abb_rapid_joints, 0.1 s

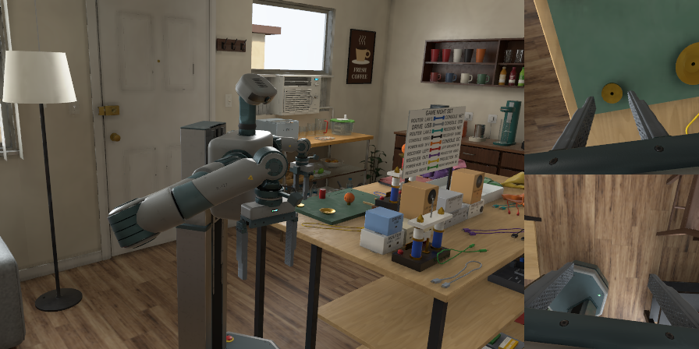R joints 109 104 -82 130 104 -113 68, 284 -543 234, 0 0 -100, -63 -78 0, 128. L joints 96 133 -99 132 -96 90 -126, 143 611 74, 0 0 -100, 81 -58 0, 56. Torso joints 656. Base. Camera 535 -1494 712, -26 93 -24, 96 28 3
T_ROB_R: MoveAbsJ [109.1,104.0,-81.8,130.3,104.2,-113.3,67.8], vmax, fine, tool0;
T_ROB_R: g_MoveTo 128.0;
T_ROB_L: MoveAbsJ [96.3,132.6,-98.9,131.9,-95.9,89.5,-126.1], vmax, fine, tool0;
T_ROB_L: g_MoveTo 56.2;
Set_torso [656.4];
Set_base [0.0,0.0,0.0];

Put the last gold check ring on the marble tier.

T_ROB_L: MoveAbsJ [96.3,132.7,-99.6,132.1,-96.6,89.1,-126.0], vmax, fine, tool0;
Set_base [-0.1,0.1,0.0];
